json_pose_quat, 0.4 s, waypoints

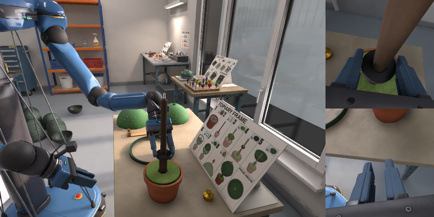R 509 -191 134, 49 52 -70, 73 -68 0, 20. L 719 -45 190, 39 -68 -62, -87 -50 0, 52. Base. Camera 871 -586 595, -25 89 -39, 96 28 1
{"right": {"position": [0.509, -0.191, 0.134], "rotation": [0.152, -0.847, -0.368, -0.353], "gripper": 0.020}, "left": {"position": [0.719, -0.045, 0.190], "rotation": [0.219, 0.778, -0.451, 0.379], "gripper": 0.052}, "base": [0.000, 0.000, 0.000]}

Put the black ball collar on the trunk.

{"left": {"position": [0.718, -0.045, 0.182], "rotation": [0.219, 0.778, -0.451, 0.378], "gripper": 0.042}}
